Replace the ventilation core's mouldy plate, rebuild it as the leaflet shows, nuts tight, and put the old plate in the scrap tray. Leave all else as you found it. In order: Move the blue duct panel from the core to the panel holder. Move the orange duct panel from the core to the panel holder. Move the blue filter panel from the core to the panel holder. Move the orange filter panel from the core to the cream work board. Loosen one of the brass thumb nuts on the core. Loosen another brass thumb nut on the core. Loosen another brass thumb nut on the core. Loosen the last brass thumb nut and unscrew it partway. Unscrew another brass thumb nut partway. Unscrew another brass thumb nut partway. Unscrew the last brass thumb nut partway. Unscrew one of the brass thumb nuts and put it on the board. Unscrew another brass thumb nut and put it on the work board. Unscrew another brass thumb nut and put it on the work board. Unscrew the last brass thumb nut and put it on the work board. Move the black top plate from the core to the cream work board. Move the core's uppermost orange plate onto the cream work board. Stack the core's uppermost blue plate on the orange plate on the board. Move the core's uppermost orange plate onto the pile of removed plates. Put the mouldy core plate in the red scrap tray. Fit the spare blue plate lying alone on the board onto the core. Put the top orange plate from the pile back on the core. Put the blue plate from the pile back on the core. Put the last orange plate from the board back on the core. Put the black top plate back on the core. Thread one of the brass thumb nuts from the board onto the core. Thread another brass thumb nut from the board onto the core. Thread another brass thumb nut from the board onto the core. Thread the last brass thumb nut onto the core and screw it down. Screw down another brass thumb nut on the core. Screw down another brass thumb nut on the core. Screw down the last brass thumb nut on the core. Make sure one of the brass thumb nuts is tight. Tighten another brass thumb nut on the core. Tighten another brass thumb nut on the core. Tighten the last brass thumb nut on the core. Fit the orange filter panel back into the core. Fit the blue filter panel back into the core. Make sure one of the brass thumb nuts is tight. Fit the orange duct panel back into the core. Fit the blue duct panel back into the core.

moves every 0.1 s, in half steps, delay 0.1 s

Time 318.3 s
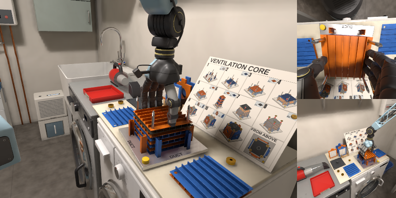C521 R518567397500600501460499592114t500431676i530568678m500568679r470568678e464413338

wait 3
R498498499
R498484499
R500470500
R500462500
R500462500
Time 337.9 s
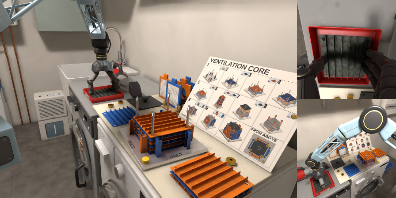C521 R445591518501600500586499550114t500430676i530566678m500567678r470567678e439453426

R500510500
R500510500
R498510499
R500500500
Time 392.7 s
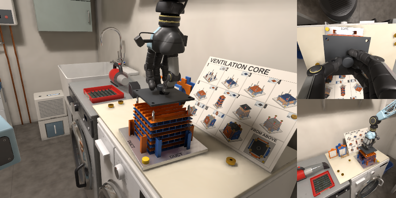C521 R518545396497600508460492591029t500476676i530514676m500529680r470514676e452406328

Rt500509497r500501500
Rm500482494
Rm500481494
Rt500510497
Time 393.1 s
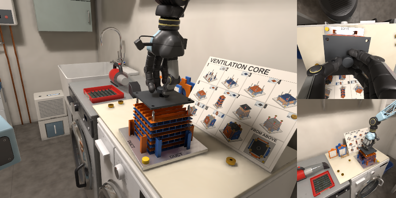C521 R518547396497600507460492591029t500476676i530514676m500529680r470515676e453407329

R501500498r500499500
R501504494502500501500t500511496
R501508494
R501508498
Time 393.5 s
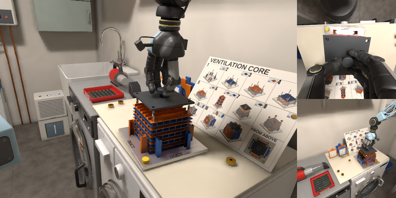C521 R518548395497600508460491591029t500476676i530515676m500529680r470514676e453407328

R499508502
R499510502
R499510497
R501508498
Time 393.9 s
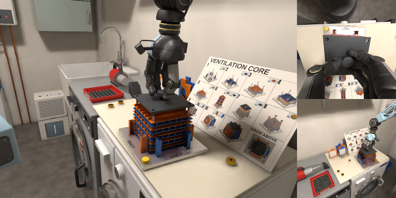C521 R518550395496600508460491591029t500476676i530515676m500529680r470514676e455408328

R500504500
hold
hold
R500512500
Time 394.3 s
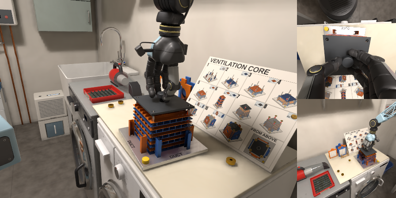C521 R518551395496600508460491591029t500476676i530515676m500529680r470514676e456408328

R500522500
R500518500
hold
hold
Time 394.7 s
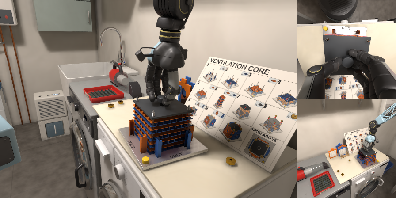C521 R518554395496600508460491591029t500476676i530515676m500529680r470514676e458409329

hold
R500500500t500508498m500486496
Rt500503499m500495499
Rt500499500m500501500
Ri500501500r500501500
Rt500499500i500502500m500501500r500502500
hold
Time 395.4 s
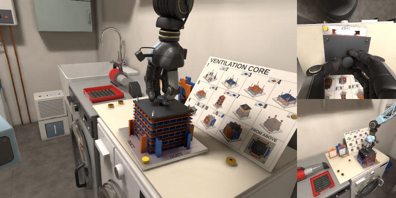C521 R518554395496600508460491591033t500474676i530515676m500531680r470515676e458409329

Rt500497499i500504500m500503499r500504500
Rt500494499i500508501m500504499r500509501
Rt500495500i500509502m500502499r500510502
Rt500498500i500508501m500498499r500508501
R500496500i500505501m500496499
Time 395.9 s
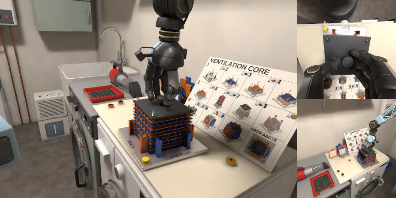C521 R518554395496600508460491591040t500470676i530522677m500534679r470523677e458409329

R500480500m500496499
R500462500m500496500
R501456498r500501500
R506460497
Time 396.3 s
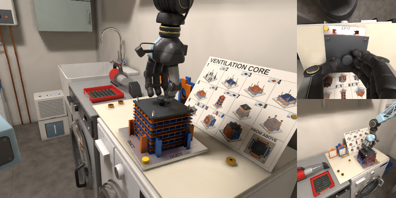C521 R518550395497600508460491591036t500470676i530527678m500529678r470527678e455408328

R523472488498498499500
R541484477
R558496467497496501500
R573504461497496501500
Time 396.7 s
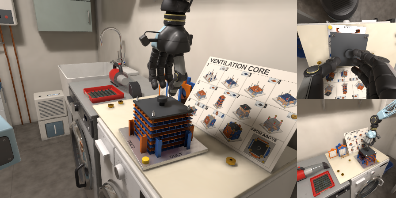C521 R523544393497600507459492591035t500470676i530527678m500528678r470527678e453407327

R583512456498496499500
R590518453497494498500e558534476
R590530453497494498500e564540477
R586546455498496496500e566544482
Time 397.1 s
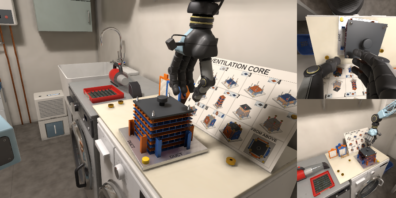C521 R540546384497600505456494589035t500470676i530527678m500528678r470527678e464413323

R573566461498496496500
R561578466496494495500
R555584472496494495500
R552584474497496498500
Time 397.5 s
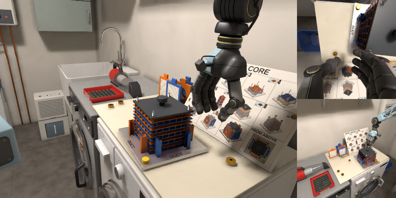C521 R557559375498600503452496588035t500470676i530527678m500528678r470527678e479423320

R545578478498496496500
R539570481498496496500
R528558484498496496500
R523550488
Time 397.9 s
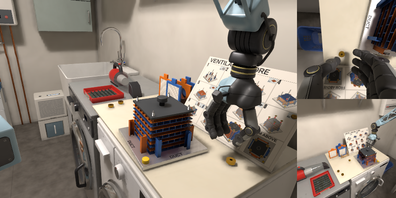C521 R567575370498600501449498586035t500470676i530527678m500528678r470527678e491434320

R513542494499498497500
R504532498
R499516502
hold
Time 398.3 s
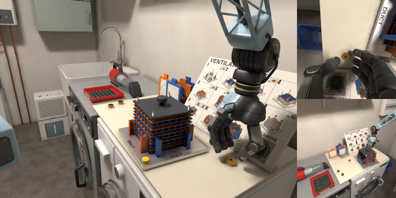C521 R570585368499600501448499585035t500470676i530527678m500528678r470527678e496440321

hold
R500500500
R501502498
R501514494498500499500
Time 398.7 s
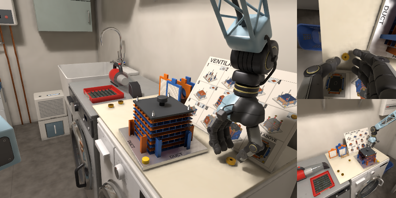C521 R570585368500600501448499585035t500470676i530527678m500528678r470527678e496440321

R501528491
R500532493
R500526496
R500514500
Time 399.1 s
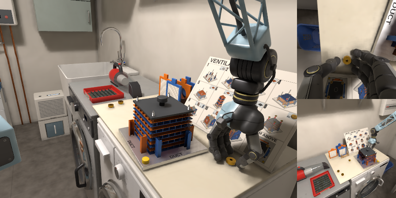C521 R570591367500600500448500585035t500470676i530527678m500528678r470527678e498442321

hold
hold
Rt500502500i500499500m500498500r500499500
Rt500505500i500496500m500495500r500496500
Rt500509500r500492500
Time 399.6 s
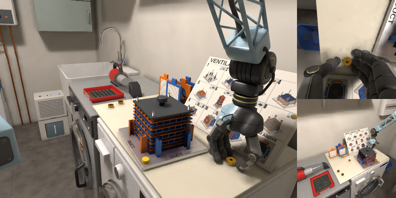C521 R570592367500600500448500585034t500470676i530527678m500527678r470527678e499443322

Rt500505500i500496500m500495500r500496500
Rt500505500i500496501m500494500r500496501
Rt500505500i500496501m500494500r500496501
Ri500495500r500496500
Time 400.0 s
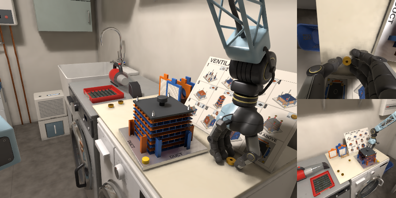C521 R570592367500600500448500585025t500476676i530522678m500524679r470521678e499443322

Rt500503499i500498499m500498499r500499499
Rt500506497i500497498m500495498r500499498
Rt500510495i500497498m500493497r500497498
Rt500510496i500496499m500491498
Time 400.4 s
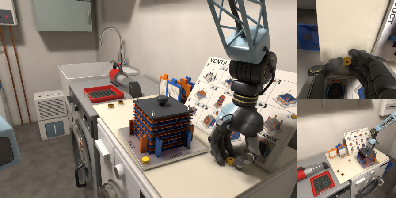C521 R570592367500600500448500585022t500479675i530518677m500524678r470518677e499443322

Ri500497499m500490497r500497499
R500498500500498500500r500498500
R500482500500494500500
R497460501500488500500
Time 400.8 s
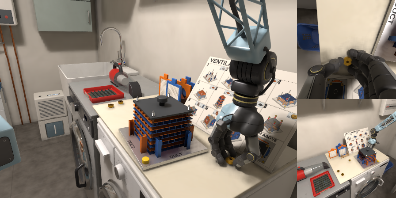C521 R570591367500600500447500585021t500480675i530515676m500525678r470515676e499443321

R489438507500466500500m500489497r500499500
R480426514502442501500e473470463
R470414520501426503500e468470456
R464406523501416503500e465468461
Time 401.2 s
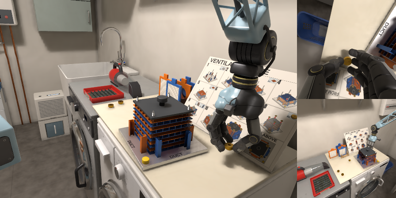C521 R567578369500600501423499564021t500481675i530515676m500525679r470514676e494438317

R460404530501412505500
R459406532501412505500
R455412534500412504500
R447420539500414504500
